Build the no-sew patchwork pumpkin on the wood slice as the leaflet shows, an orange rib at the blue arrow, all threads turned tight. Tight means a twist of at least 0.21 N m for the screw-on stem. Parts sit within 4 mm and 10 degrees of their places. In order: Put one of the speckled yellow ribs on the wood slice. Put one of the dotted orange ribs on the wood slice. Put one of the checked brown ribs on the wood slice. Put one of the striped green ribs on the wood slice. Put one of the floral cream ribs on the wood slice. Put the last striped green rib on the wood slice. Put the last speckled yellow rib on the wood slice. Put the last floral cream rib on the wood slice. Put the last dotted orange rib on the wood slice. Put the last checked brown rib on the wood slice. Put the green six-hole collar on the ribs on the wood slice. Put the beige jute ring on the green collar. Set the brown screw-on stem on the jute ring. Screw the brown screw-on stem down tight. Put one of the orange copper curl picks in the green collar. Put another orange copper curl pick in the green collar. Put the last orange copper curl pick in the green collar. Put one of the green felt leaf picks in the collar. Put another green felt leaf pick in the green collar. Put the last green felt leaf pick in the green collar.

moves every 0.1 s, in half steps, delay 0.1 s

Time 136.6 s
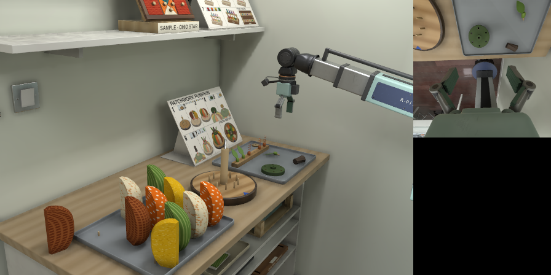C519 R578608632500600500557500582096e599556619

hold
B505500500
B517500500
B533500500
B546500500
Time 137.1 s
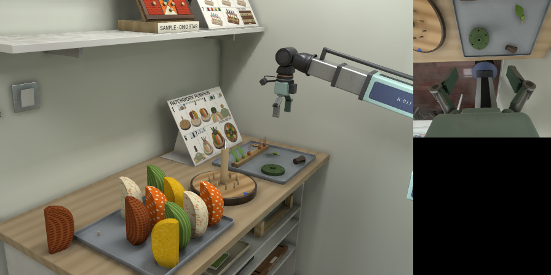C519 R575607635500600500557500582096e597556621

B553500501
B552500501
B545500500
B532500500
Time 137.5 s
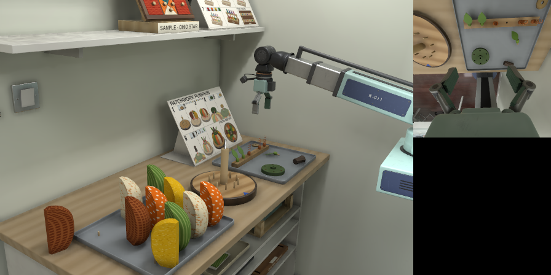C519 R556608648500600500557500582096e579556633

B516500500
hold
hold
hold
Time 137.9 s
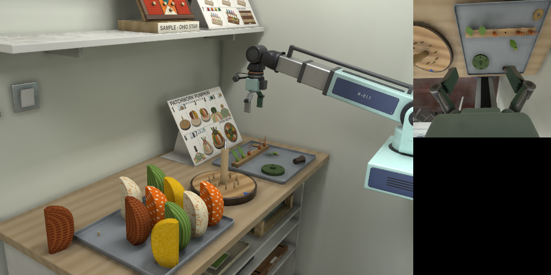C519 R551608651500600500557500582096e571556638

hold
hold
R489502482500500500460
R474504463500500500460
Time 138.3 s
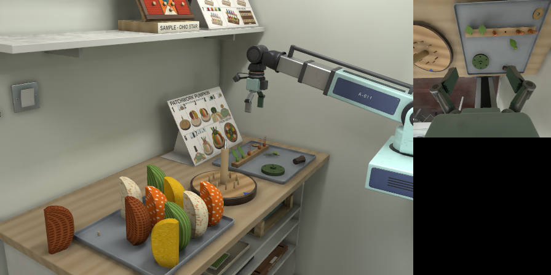C519 R551608651500600500557500582096e572556637

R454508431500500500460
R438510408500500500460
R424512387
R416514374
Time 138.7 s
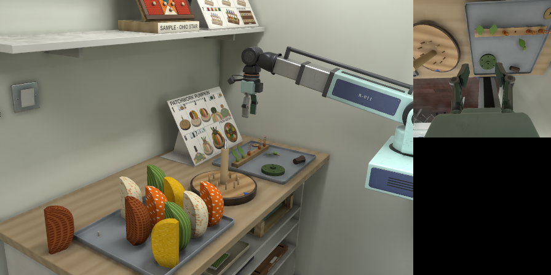C519 R544609640500600500557500582055e567557630

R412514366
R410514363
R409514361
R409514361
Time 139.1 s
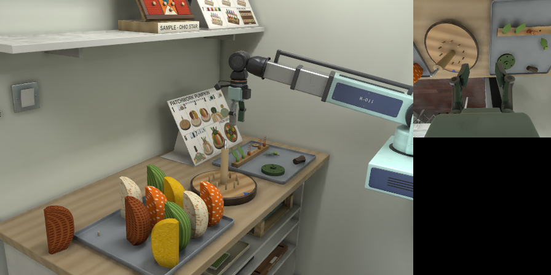C519 R529611619500600501557499582054e554559613

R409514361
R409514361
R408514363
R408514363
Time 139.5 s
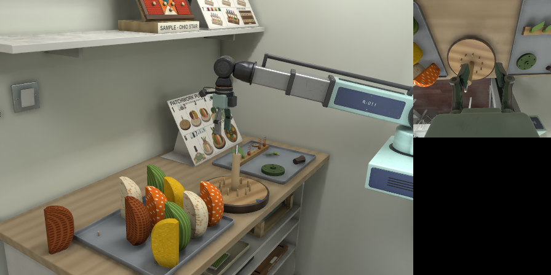C519 R515613597500600501557499582054e541561595

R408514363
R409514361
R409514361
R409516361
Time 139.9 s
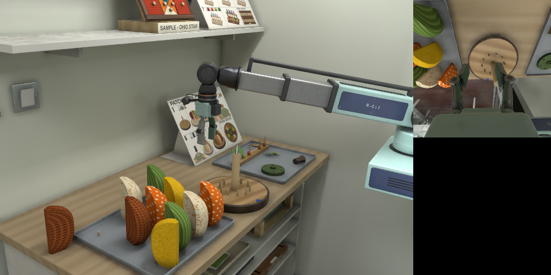C519 R500616575500600501557499582054e526562576

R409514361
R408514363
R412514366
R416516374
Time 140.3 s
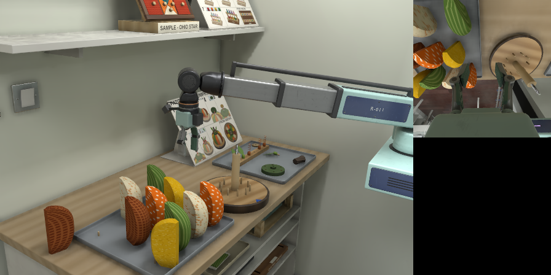C519 R485618553500600500557499582054e512564557

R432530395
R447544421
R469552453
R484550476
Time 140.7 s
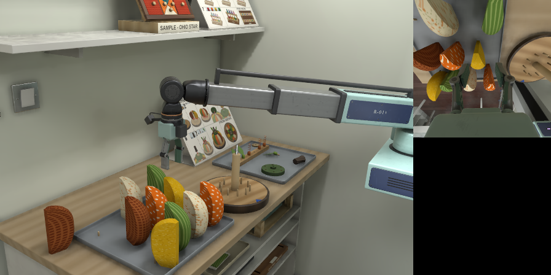C519 R474623537500600500557500582054e500568542

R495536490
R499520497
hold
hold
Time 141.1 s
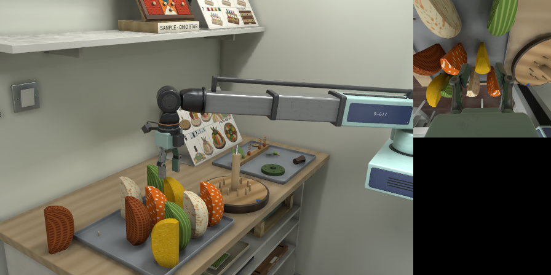C519 R473628535500600500557500582054e498573539

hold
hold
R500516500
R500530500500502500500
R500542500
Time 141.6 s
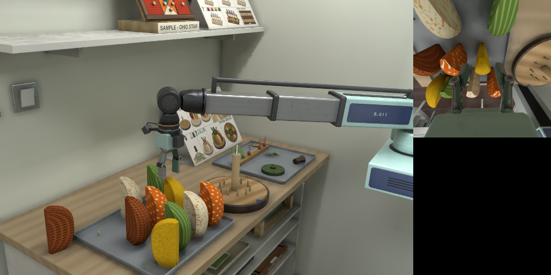C519 R473630535500600500557500582054e498574539

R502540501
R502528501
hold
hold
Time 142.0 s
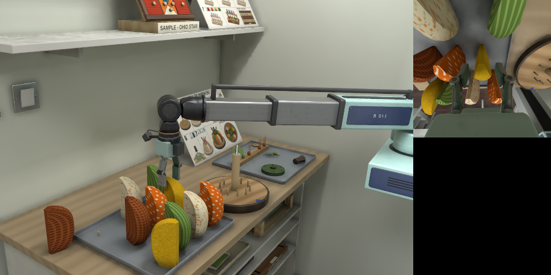C519 R473635535500600500557500582054e498579539

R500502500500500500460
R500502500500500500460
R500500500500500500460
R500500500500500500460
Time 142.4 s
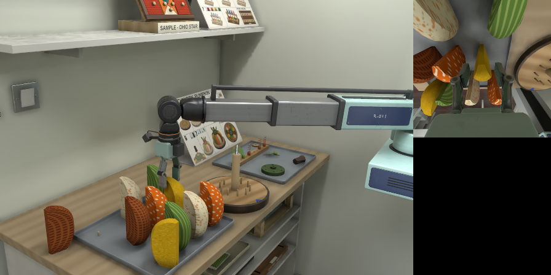C519 R473636535500600500557500582045e498580539

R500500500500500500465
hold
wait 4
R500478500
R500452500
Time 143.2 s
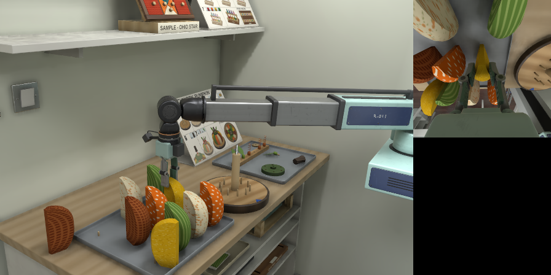C519 R473636535500600500557500582029e498580539

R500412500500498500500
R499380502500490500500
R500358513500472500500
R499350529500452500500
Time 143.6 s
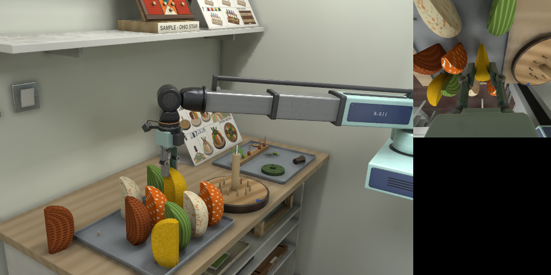C519 R473625535500600500556500583029e498570539

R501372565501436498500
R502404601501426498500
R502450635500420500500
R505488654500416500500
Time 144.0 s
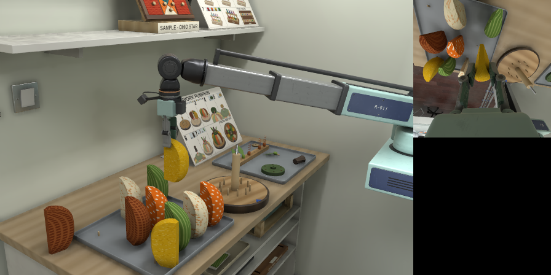C519 R473604543500600500529500596029e498551546

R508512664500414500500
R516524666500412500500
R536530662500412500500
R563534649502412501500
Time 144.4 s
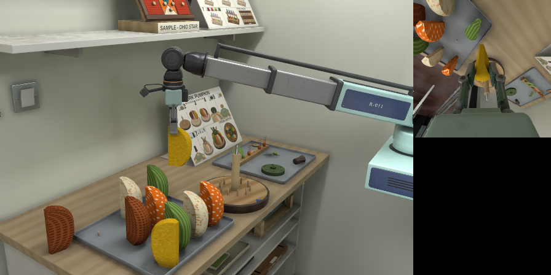C519 R475603569500600499483501598029e499551569

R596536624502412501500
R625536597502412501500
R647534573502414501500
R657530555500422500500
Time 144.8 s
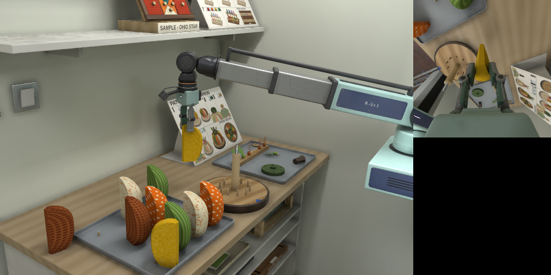C519 R487609590500600500439500579029e512556587

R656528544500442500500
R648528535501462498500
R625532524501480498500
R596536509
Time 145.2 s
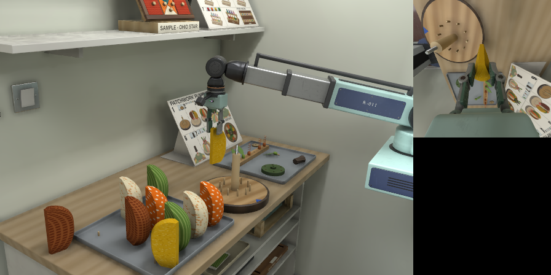C519 R512613598499600500415500553029e537561594

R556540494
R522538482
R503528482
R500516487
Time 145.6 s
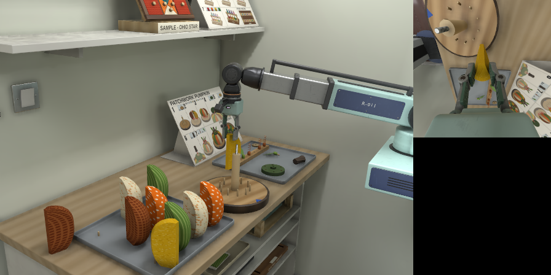C519 R524619598500600500413500549029e548566593

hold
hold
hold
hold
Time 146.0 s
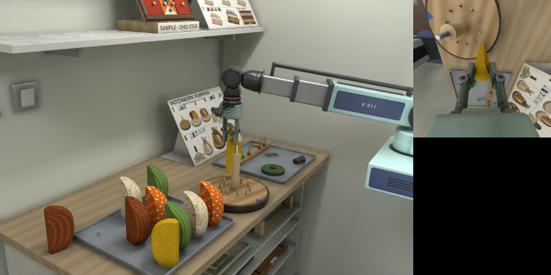C519 R524621597500600500413500549029e548568592

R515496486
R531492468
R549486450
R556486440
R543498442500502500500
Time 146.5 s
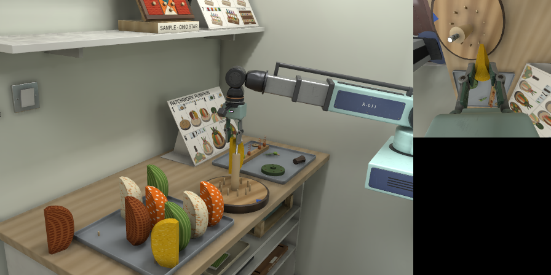C519 R527620593500600500413500549029e552567589

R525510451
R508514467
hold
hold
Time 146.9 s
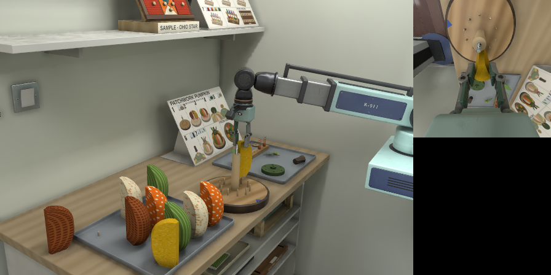C519 R533621584500600500413500550029e557568582

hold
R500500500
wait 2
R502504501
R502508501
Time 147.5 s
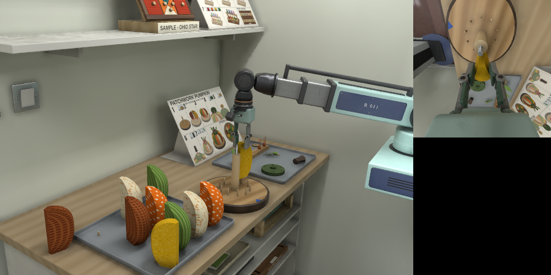C519 R533621584500600500413500550029e557568581

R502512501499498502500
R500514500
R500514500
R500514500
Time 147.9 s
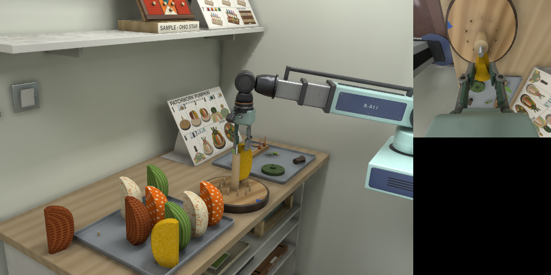C519 R533623584500600500413500549029e558569581

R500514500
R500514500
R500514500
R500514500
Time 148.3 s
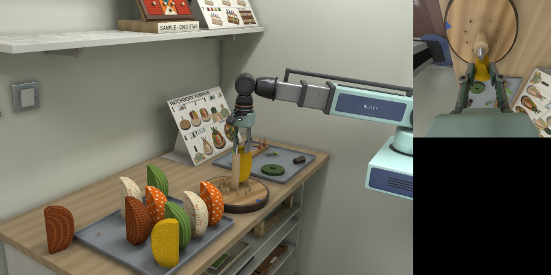C519 R533625584499600500413499549029e558571581

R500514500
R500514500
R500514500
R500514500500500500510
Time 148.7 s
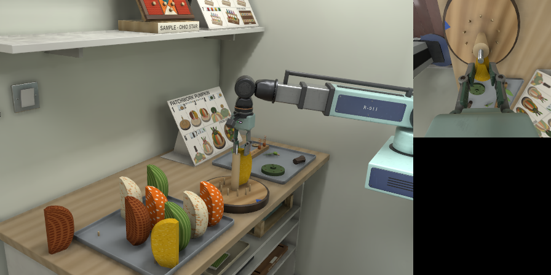C519 R533628584499600500413500549029e558573581

R500510500500500500508
hold
hold
hold
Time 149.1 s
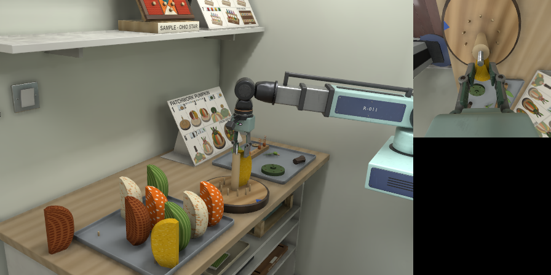C519 R533629584499600500413500549033e558575581

hold
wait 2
R500480500
R499460497500502500500
R489448480500508500500
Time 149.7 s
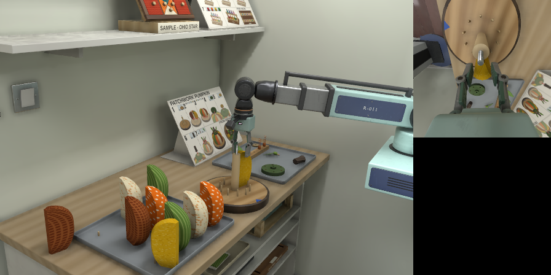C519 R533628584499600500413500549037e558574581

R477452459500520500516
R462468432501546498500
R450482411501572498500
R441490394500592500500
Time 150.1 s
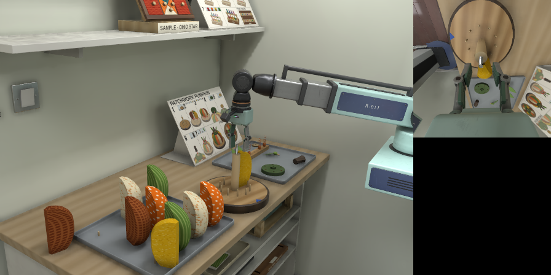C519 R529621577500600500421500562052e555568577

R437496386500604500500
R434498381498608499500
R433498379498612499500
R433498379498612499500
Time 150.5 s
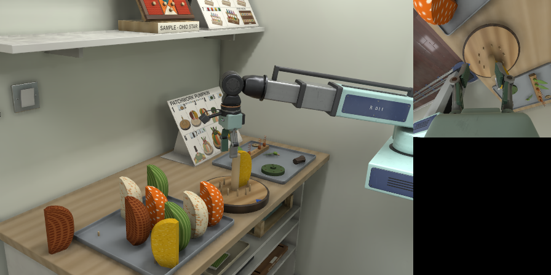C519 R519620559500600500466500594053e545567562

R435496379500612500500
R435498384500608500500
R439500391500600500500
R449516407498582499500
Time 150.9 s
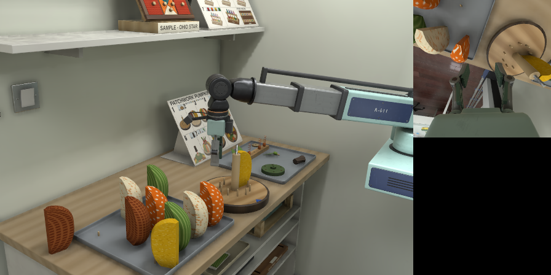C519 R508620540500600500526499597053e534566546

R460532427498562499500
R475546452497538501500
R487548475499520502500
R495536490
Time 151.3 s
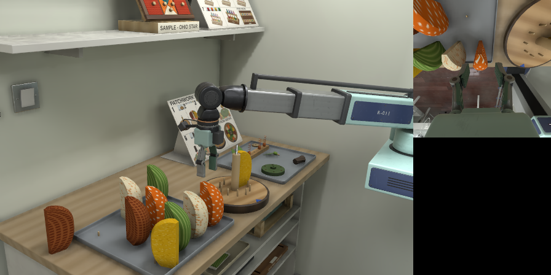C519 R502625529501600500556500583053e526569535

hold
hold
R500502500
hold
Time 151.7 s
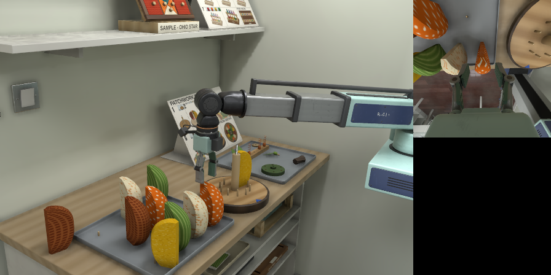C519 R502628528500600500557500582053e526573534

hold
R502516501
R502532501500502500500
R500544500
R500542500
R500530500
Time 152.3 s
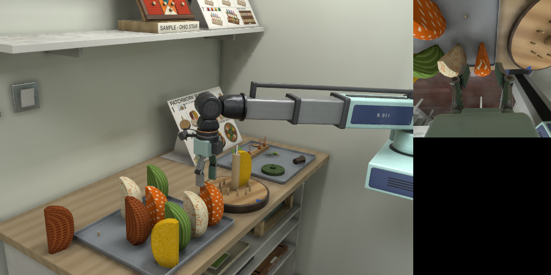C519 R502632528500600500558500582053e526577534

hold
hold
R500502500500500500460
R500502500500500500460
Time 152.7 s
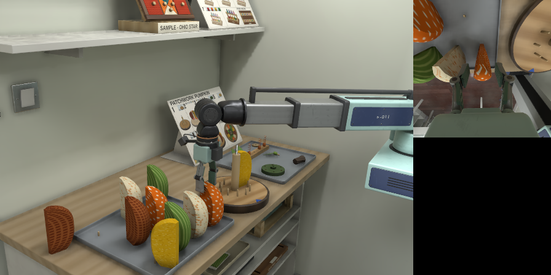C519 R502636528500600500558500581053e526580534

R500500500500500500460
R500500500500500500460
R500500500500500500470
hold
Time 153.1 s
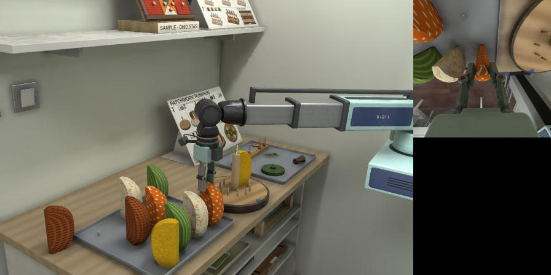C519 R502636528500600500558500581030e526580534

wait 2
R500480500
R500456500500498500500
R503426509500488500500
R507410519500474500500
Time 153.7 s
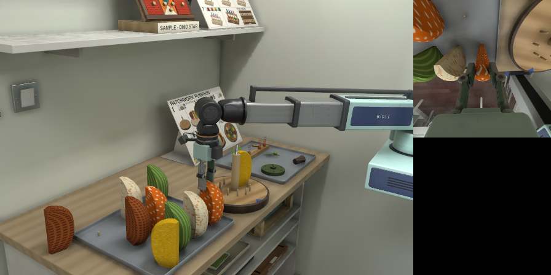C519 R502633528500600500558500582029e526578534

R509420532500446500500
R512440541501422498500
R514462548501404498500
R515478553500396500500
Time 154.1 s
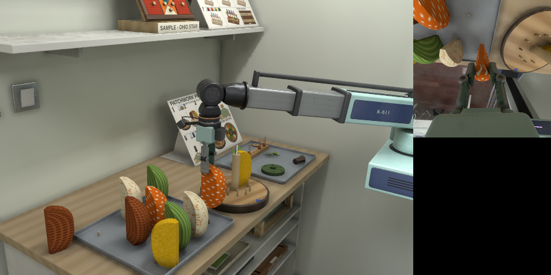C519 R503621532500600500537500593029e528567537

R515488555500392500500
R515494555500392500500
R515496555500390500500
R516498557500390500500
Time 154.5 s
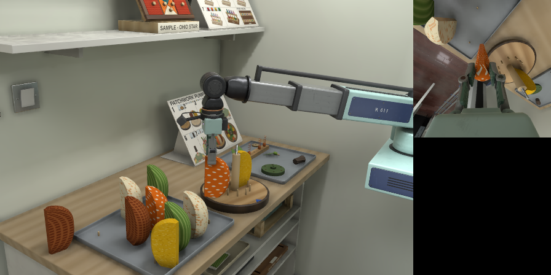C519 R506618541500600500480500598029e530565545

R516498555500390500500
R516498557502392501500
R515498555502392501500
R515498555502392501500
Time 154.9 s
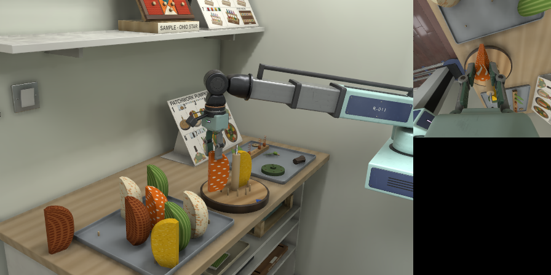C519 R508618550500600500428500569029e533564552

R515498555500390500500
R515498555500390500500
R516498555500390500500
R516498557500392500500
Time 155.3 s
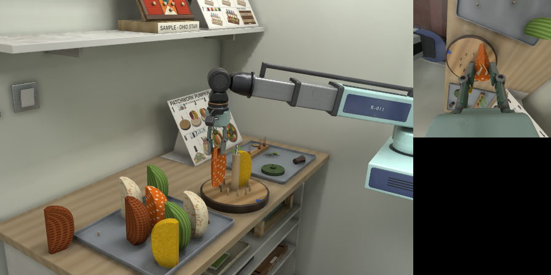C519 R510617558500600500401500517029e535564560

R516498557500392500500
R517498562500394500500
R520496577500410500500
R526498592502432501500
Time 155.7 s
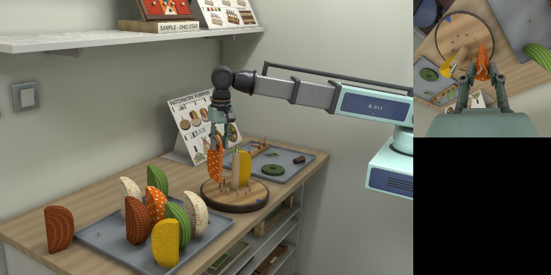C519 R513617568500600500409500458029e538564568

R533504590502460501500
R536514572
R536524538500492500500
R530530511
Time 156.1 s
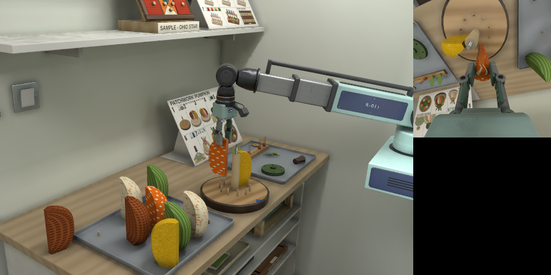C519 R518617581499600500425500434029e543564579

R521524498
hold
hold
hold
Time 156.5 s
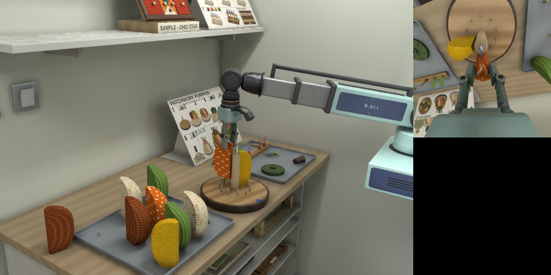C519 R522621583500600500426500433029e547568580

hold
R498502499
R498506499
R498510499501498498500
R498514499
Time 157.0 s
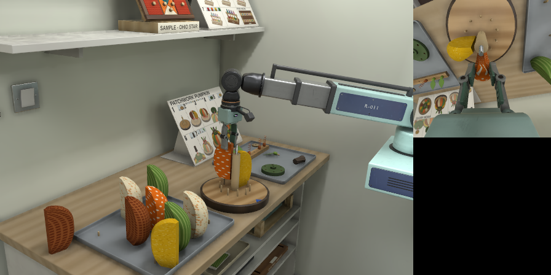C519 R522622582500600500426500433029e547568580

R500514500
R500516500
R500514500
R500514500
